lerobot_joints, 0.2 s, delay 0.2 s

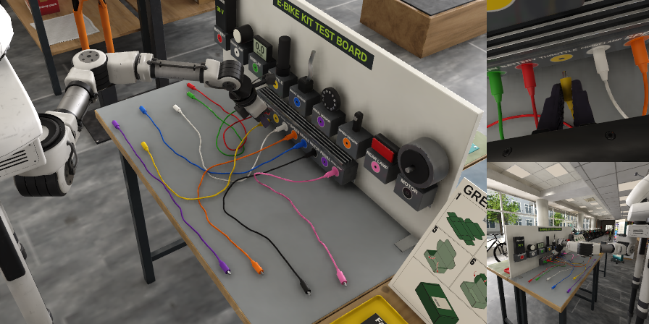R joints -58 94 92 96 -75 -64 -43, 875 93 58, 49 -1 -87, 0 -100 1, 12. Torso joints 603. Base. Camera 141 -952 1036, 40 63 -67, 84 -54 0
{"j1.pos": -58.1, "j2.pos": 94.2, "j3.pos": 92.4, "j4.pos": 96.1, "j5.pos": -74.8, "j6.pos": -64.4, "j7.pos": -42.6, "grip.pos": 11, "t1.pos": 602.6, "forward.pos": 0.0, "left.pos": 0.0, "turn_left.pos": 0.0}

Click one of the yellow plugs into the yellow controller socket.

{"j1.pos": -55.3, "j2.pos": 93.5, "j3.pos": 92.2, "j4.pos": 91.1, "j5.pos": -75.2, "j6.pos": -64.4, "j7.pos": -40.3, "grip.pos": 0, "t1.pos": 602.6, "forward.pos": 0.1, "left.pos": 0.0, "turn_left.pos": 0.0}
